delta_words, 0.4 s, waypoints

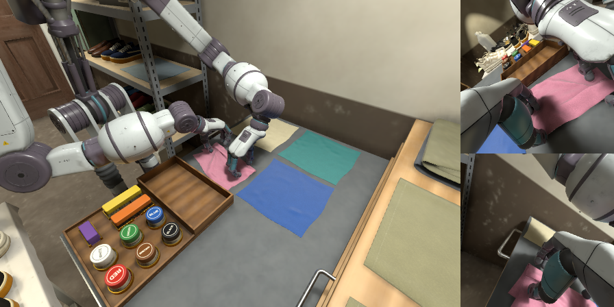R -67 580 755, 11 99 9, 76 -15 64, 47, tips 21 24 153, 30 92 154, 6 91 154. L 36 582 621, 8 100 6, 75 -10 66, 47, tips 22 -25 153, 29 -92 155, 5 -91 155. Base. Camera 606, -1 64 77, 100 2 0

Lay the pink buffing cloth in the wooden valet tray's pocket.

R right 12 away 14 tipaway 0 close 1t500502500i500500501m500500500 L right 16 away 16 tipaway 0 close 1t500500500i500501500m500500500 B500500500
